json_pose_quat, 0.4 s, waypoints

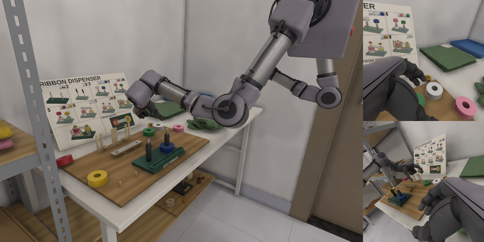R 271 -42 175, -30 81 -50, 94 34 0, 29, tips 15 25 125, 22 69 126, 5 69 125, -13 70 122, -33 70 109. L 533 259 123, -15 -64 -76, -97 25 -2, 74, tips 15 -3 124, 25 -91 125, 5 -91 125, -11 -40 66, -27 -38 60. Base. Camera -67 932 437, 52 -77 -35, -82 -57 3
{"right": {"position": [0.271, -0.042, 0.175], "rotation": [0.410, -0.496, -0.709, -0.288], "gripper": 0.029, "thumb": [0.015, 0.025, 0.125], "index": [0.022, 0.069, 0.126], "middle": [0.005, 0.069, 0.125], "ring": [-0.013, 0.070, 0.122], "little": [-0.033, 0.070, 0.109]}, "left": {"position": [0.533, 0.259, 0.123], "rotation": [0.269, 0.570, -0.744, 0.222], "gripper": 0.074, "thumb": [0.015, -0.003, 0.124], "index": [0.025, -0.091, 0.125], "middle": [0.005, -0.091, 0.125], "ring": [-0.011, -0.040, 0.066], "little": [-0.027, -0.038, 0.060]}, "base": [0.000, 0.000, 0.000]}

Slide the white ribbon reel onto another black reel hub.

{"right": {"position": [0.271, -0.042, 0.174], "middle": [0.005, 0.068, 0.125], "little": [-0.033, 0.071, 0.109]}, "left": {"position": [0.612, 0.211, 0.104], "rotation": [0.293, 0.478, -0.810, 0.172], "index": [0.024, -0.091, 0.125], "middle": [0.005, -0.092, 0.125], "little": [-0.027, -0.038, 0.059]}}
